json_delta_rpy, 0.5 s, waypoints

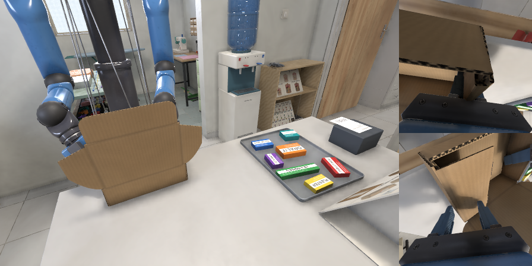R 475 -97 860, 51 41 -75, 2 87 49, 55. L 472 132 802, 48 0 -88, 2 100 1, 13. Base. Camera 990 5 1234, -80 32 -51, 40 91 -5

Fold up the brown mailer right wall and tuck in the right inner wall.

{"right": {"position": {"x": 2.0, "y": 4.2, "z": -31.2}, "rotation": {"roll": -29.9, "pitch": 0.8, "yaw": -0.2}, "grip": 0.42}, "left": {"position": {"x": 0.7, "y": -1.0, "z": -6.5}, "rotation": {"roll": 0.2, "pitch": -1.3, "yaw": -0.1}, "grip": 0.05}, "base": {"forward": 0.0, "left": -0.2, "turn_left": 0.0}}
